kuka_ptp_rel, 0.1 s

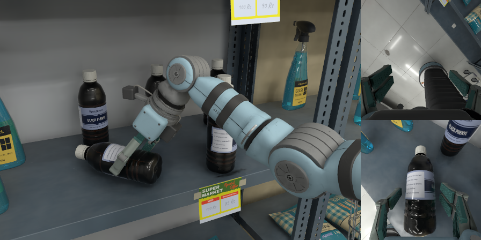R joints 64 31 50 -154 85 -17, 613 -452 44, 55 0 -84, -4 -100 -2, 87. L joints 69 0 46 0 -115 0, 552 212 4, 0 0 -100, 0 -100 0, 120. Torso joints 373. Camera 319 59 372, 31 -87 -38, -94 -34 1

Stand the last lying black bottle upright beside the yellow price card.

R: PTP_REL {A1 1.93, A2 -0.63, A3 -4.01, A4 -1.29, A5 -0.76, A6 -1.08}
L: PTP_REL {A1 0.06, A2 0.01, A3 -0.16, A4 0.01, A5 0.09, A6 -0.01}
